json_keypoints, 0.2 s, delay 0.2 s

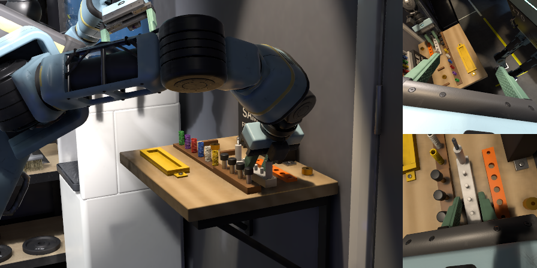R 537 -209 26, -3 59 -81, 100 4 -1, 33. L 382 147 259, -16 -77 -61, -80 47 -38, 110. Camera -46 -1386 443, 35 90 -25, 93 -37 -2
{"right": {"points": [540.8, -279.9, 122.2, 510.3, -209.9, 25.9, 563.5, -207.9, 25.2]}, "left": {"points": [400.6, 240.2, 332.4, 329.7, 177.8, 234.0, 433.4, 117.1, 283.6]}}

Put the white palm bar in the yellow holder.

{"right": {"points": [540.8, -279.9, 122.2, 526.9, -209.2, 25.7, 547.2, -208.5, 25.4]}, "left": {"points": [400.6, 240.2, 332.4, 329.6, 177.8, 234.0, 433.3, 117.1, 283.6]}}
